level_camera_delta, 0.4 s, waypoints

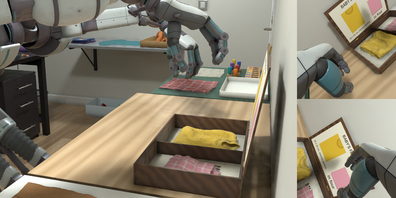R 127 152 896, 25 89 -37, 96 -17 23, 67, tips 22 15 153, 29 103 155, 6 103 154. L 121 263 1286, 0 100 0, -85 0 53, 28, tips 22 -34 153, 30 -82 154, 5 -82 154. Base. Camera 438, 0 27 96, 100 0 0

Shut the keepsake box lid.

R524487506509509487471t500514500i500482500m500482500 L500500500500500500499t500500500i500500500m500500500 B500500500
